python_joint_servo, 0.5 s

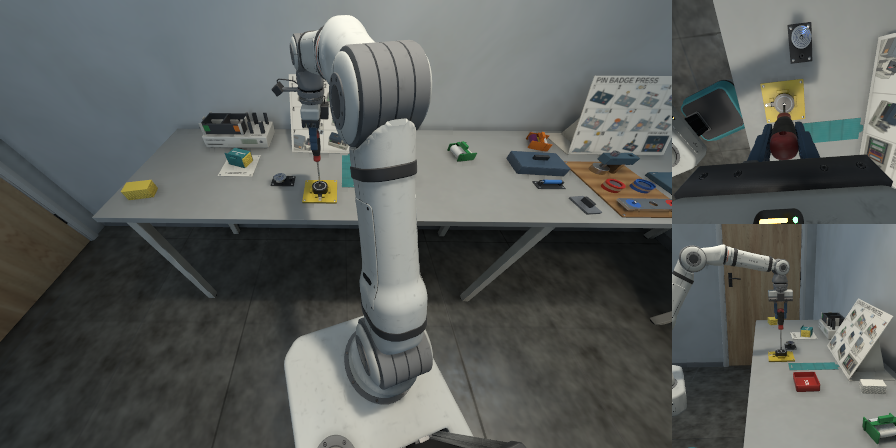R joints 0 23 79 0 78 109, 623 1 205, 2 0 -100, 94 -33 1, 31. Torso joints 339. Base. Camera -2 127 567, 62 -19 -76, -30 -95 0
arm.servo_j([-0.001, 0.395, 1.374, 0.000, 1.356, 1.910])
arm.gripper.move(0.031)
torso.move(0.339)
base.move(0.000, 0.000, 0.000)

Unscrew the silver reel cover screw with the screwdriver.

arm.servo_j([-0.003, 0.380, 1.410, -0.007, 1.335, 1.086])
arm.gripper.move(0.000)
